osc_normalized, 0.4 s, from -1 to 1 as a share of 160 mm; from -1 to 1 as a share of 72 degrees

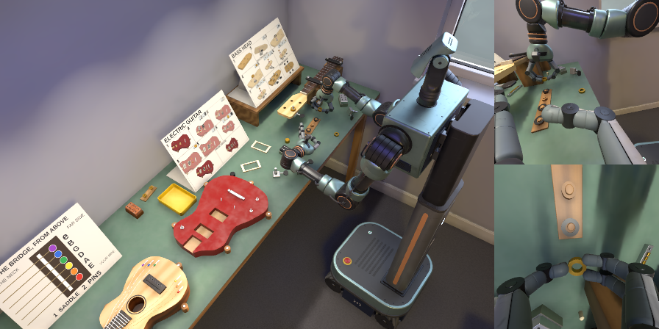R 623 -231 40, 20 0 -98, 96 21 20, 17, tips 0 -19 129, 12 15 130, -12 16 130. L 476 2 106, 1 -98 -18, -98 3 -20, 56, tips 0 -28 109, 12 -102 130, -12 -100 131. Base. Camera -264 1227 1497, 48 -47 -74, -75 -66 -6

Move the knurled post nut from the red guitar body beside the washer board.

[0.027, -0.088, -0.076, -0.004, 0.125, 0.080, 0.96, 0.000, 0.000, 0.000, 0.000, 0.000, 0.000, 0.000, 0.000, 0.000, 0.000, 0.000, 0.000, 0.000, 0.000, 0.000, 0.11, 0.000, 0.000, 0.000, 0.000, 0.000, 0.000, 0.000, 0.000, 0.000, 0.000, 0.000, 0.000]
